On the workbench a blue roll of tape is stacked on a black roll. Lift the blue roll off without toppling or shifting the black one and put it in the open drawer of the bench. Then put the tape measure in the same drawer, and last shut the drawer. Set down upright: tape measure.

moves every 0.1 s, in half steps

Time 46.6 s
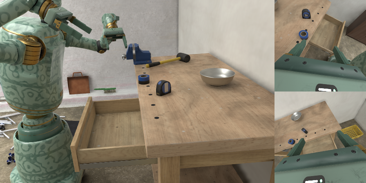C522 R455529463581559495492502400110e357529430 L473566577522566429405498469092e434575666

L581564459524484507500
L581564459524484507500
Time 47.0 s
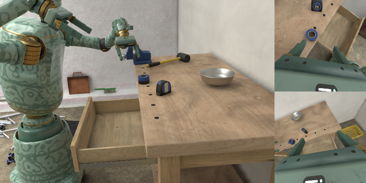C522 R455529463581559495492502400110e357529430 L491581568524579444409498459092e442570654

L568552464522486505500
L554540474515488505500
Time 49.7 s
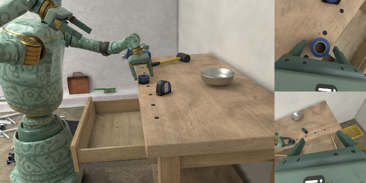C522 R455529463581559495492503400110e357529430 L506604557524586455412500452089e447574634

L500498500500500500460
L498498500500500500460
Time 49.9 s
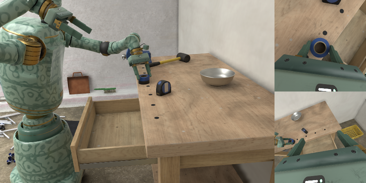C522 R455529463581559495492503400110e357529430 L506604557524586455412500452061e447573633

L498498500500500500490
L498498500500500500490
L500488500500500500490
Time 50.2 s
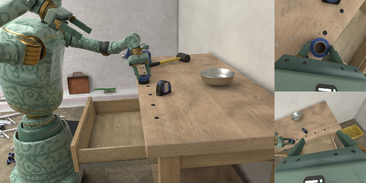C522 R455529463581559495492503400110e357529430 L506604557524586455412500452061e447573634

L498474500
L498460500
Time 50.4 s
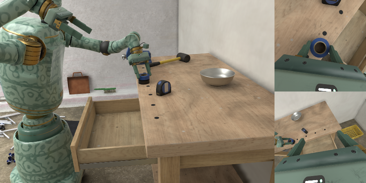C522 R455529463581559495492503400110e357529430 L506602557524586455412500452061e448572634

L498452500
L498454500
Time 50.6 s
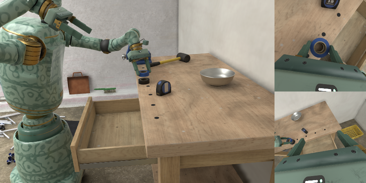C522 R455529463581559495492503400110e357529430 L506597557524586455412500452061e449569634

L498462498
L498478498
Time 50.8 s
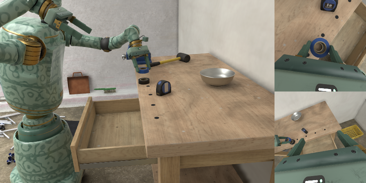C522 R455529463581559495492503400110e357529430 L506593557524586455412500452061e449566634

L500490500
hold
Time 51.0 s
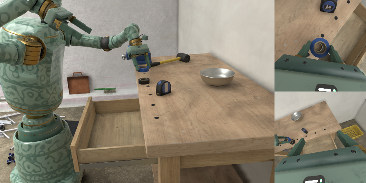C522 R455529463581559495492503400110e357529430 L506591557524586455412500452061e450566634

hold
L486498483500502498500
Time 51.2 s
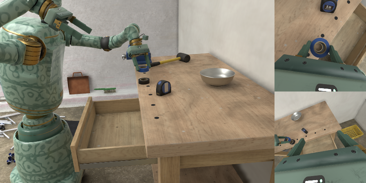C522 R455529463581559495492503400110e357529430 L506591557524586455412500452061e450566634

L471498463500506498500
L454498443500510500500
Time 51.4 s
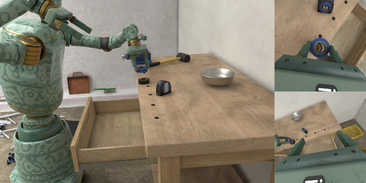C522 R455529463581559495492503400110e357529430 L503591553524586454411500454061e450566632

L443496429500514500500
L435494418500516500500e501504449
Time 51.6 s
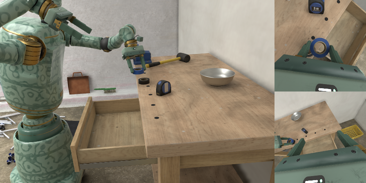C522 R455529463581559495492503400110e357529430 L498591546522586453409500458061e450566628

L431496413500518500500
L431502409500518500500
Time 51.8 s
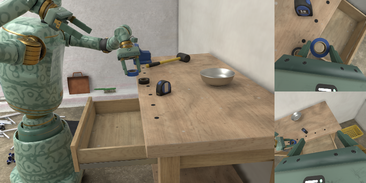C522 R455529463581559495492503400110e357529430 L490591536518586452407500464061e450567622

L431510411500518500500
L434526414500520500500
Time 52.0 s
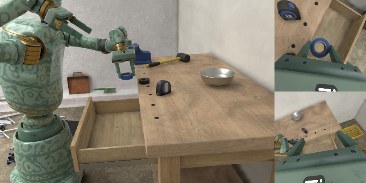C522 R455529463581559495492503400110e357529430 L483592526515586451404500471061e449567615

L438546422500522500500e489512449
L451568435e487518462
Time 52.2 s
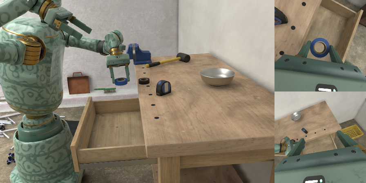C522 R455529463581559495492503400110e357529430 L477596517511586451402500479061e448568609

L462586451e486530472
L474598467
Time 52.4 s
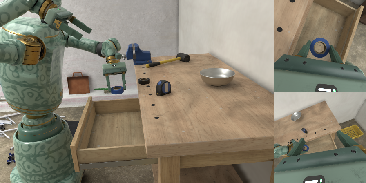C522 R455529463581559495492503400110e357529430 L473603513510586450402500480061e447571606

L485604481
L496608493e479546497
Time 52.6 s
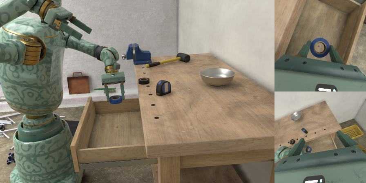C522 R455529463581559495492503400110e357529430 L470617509510586450402500480061e444577604

L500610500e479542498
L502604502
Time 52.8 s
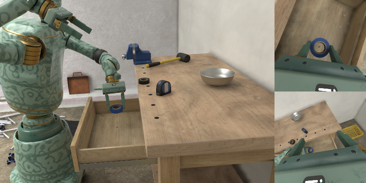C522 R455529463581559495492503400110e357529430 L470629509510586450402500480061e442581604

L502592502
L500570502
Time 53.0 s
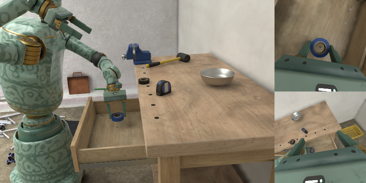C522 R455529463581559495492503400110e357529430 L470639509510586450402500480061e439585602

L500550502
L500534500
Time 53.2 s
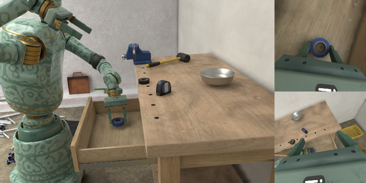C522 R455529463581559495492503400110e357529430 L470645509510586450402500480061e437588602

L500524500
hold
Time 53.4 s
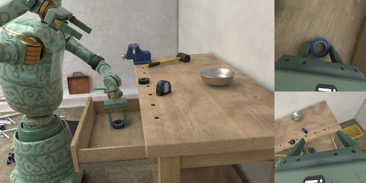C522 R455529463581559495492503400110e357529430 L470648509510586450402500480061e436589601

L498502502
hold
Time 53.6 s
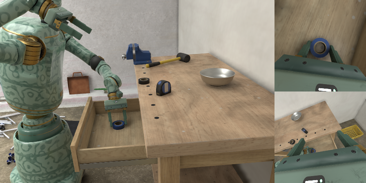C522 R455529463581559495492503400110e357529430 L470649509510586450402500480061e436589601

hold
R498500500500500500465 L500500500500500500523
